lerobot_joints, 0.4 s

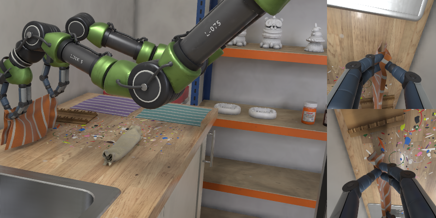R joints -13 40 70 -11 -63 -166, 771 -78 1041, 13 1 -99, -99 -1 -13, 0, tips 0 -8 146, 12 3 148, -12 4 147. L joints -10 37 71 -10 -62 -166, 770 118 1023, 14 0 -99, 99 4 14, 0, tips 0 8 146, 12 -4 146, -12 -4 147. Torso joints 697. Base. Camera 86 950 1330, 28 -92 -27, -95 -30 5
{"right_j1.pos": -13.5, "right_j2.pos": 39.7, "right_j3.pos": 70.2, "right_j4.pos": -10.5, "right_j5.pos": -63.0, "right_j6.pos": -166.3, "right_grip.pos": 0, "right_thumb_x.pos": 0.0, "right_thumb_y.pos": -8.4, "right_thumb_z.pos": 146.1, "right_index_x.pos": 11.5, "right_index_y.pos": 3.2, "right_index_z.pos": 147.8, "right_middle_x.pos": -11.5, "right_middle_y.pos": 4.0, "right_middle_z.pos": 147.3, "left_j1.pos": -10.3, "left_j2.pos": 37.4, "left_j3.pos": 71.1, "left_j4.pos": -10.4, "left_j5.pos": -61.5, "left_j6.pos": -166.2, "left_grip.pos": 0, "left_thumb_x.pos": 0.0, "left_thumb_y.pos": 8.4, "left_thumb_z.pos": 145.7, "left_index_x.pos": 11.5, "left_index_y.pos": -3.7, "left_index_z.pos": 146.2, "left_middle_x.pos": -11.5, "left_middle_y.pos": -4.1, "left_middle_z.pos": 147.4, "t1.pos": 696.8, "forward.pos": 0.0, "left.pos": 0.0, "turn_left.pos": 0.0}

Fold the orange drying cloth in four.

{"right_j1.pos": -13.5, "right_j2.pos": 39.5, "right_j3.pos": 71.2, "right_j4.pos": -10.9, "right_j5.pos": -63.2, "right_j6.pos": -166.4, "right_grip.pos": 0, "right_thumb_x.pos": 0.0, "right_thumb_y.pos": 11.3, "right_thumb_z.pos": 136.3, "right_index_x.pos": 11.5, "right_index_y.pos": -12.5, "right_index_z.pos": 139.8, "right_middle_x.pos": -11.5, "right_middle_y.pos": -11.7, "right_middle_z.pos": 139.4, "left_j1.pos": -10.1, "left_j2.pos": 37.2, "left_j3.pos": 72.7, "left_j4.pos": -10.4, "left_j5.pos": -62.0, "left_j6.pos": -166.8, "left_grip.pos": 0, "left_thumb_x.pos": 0.0, "left_thumb_y.pos": -9.9, "left_thumb_z.pos": 136.8, "left_index_x.pos": 11.5, "left_index_y.pos": 8.5, "left_index_z.pos": 140.4, "left_middle_x.pos": -11.5, "left_middle_y.pos": 12.0, "left_middle_z.pos": 139.5, "t1.pos": 696.8, "forward.pos": 0.0, "left.pos": 0.0, "turn_left.pos": 0.0}
